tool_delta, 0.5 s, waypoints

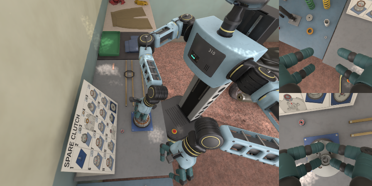R 12 656 333, -37 93 3, 7 -1 100, 2, tips 19 -10 108, 19 8 107, -19 16 110, -19 -16 109. L 128 555 59, -36 89 -29, -43 12 90, 41, tips 19 28 113, 19 -28 113, -19 -28 113, -19 28 113. Base. Camera 1450, 3 81 58, 100 -4 0

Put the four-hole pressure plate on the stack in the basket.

R493492503500500501498t500503498i500496498m500491494r500509494 L500500500500500500499t500500500i500500500m500499500r500500500 B500500500
